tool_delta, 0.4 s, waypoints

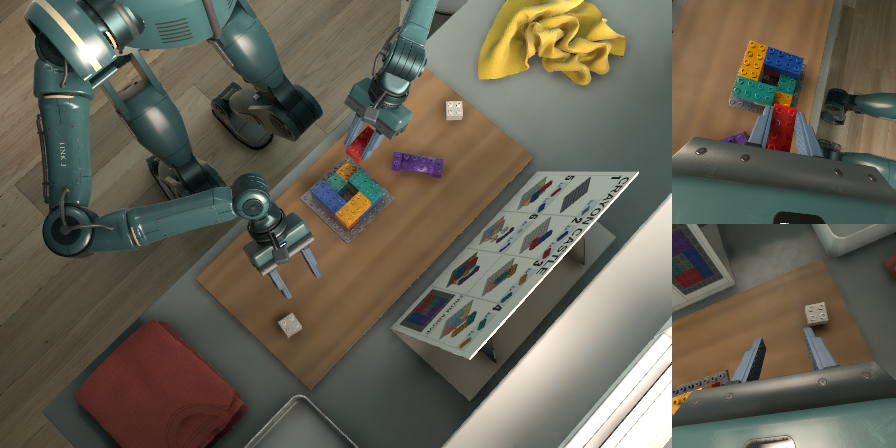R -91 1642 436, 36 80 -49, -80 0 -59, 54. L 16 1619 686, -37 83 -41, -75 0 66, 30. Base. Camera 1711, -2 95 31, 100 2 0

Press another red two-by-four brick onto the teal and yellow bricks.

R527555532496500504500 L548501538495500509490 B500500500
